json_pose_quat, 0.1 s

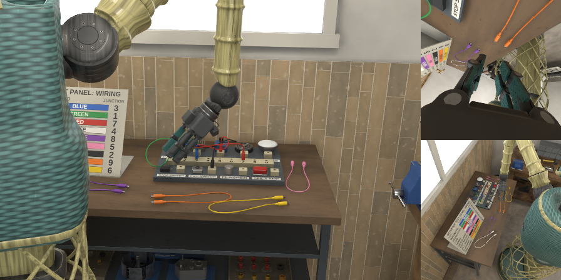R 341 -441 151, -4 67 -74, -99 -12 -6, 32. Base. Camera -1227 -275 775, 92 -16 -35, -17 -99 2
{"arm": {"position": [0.341, -0.441, 0.151], "rotation": [0.257, -0.706, 0.611, 0.249], "gripper": 0.032}, "base": [0.000, 0.000, 0.000]}

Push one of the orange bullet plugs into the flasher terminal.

{"arm": {"position": [0.335, -0.440, 0.120], "rotation": [0.334, -0.640, 0.616, 0.315]}, "base": [0.000, 0.000, -0.001]}
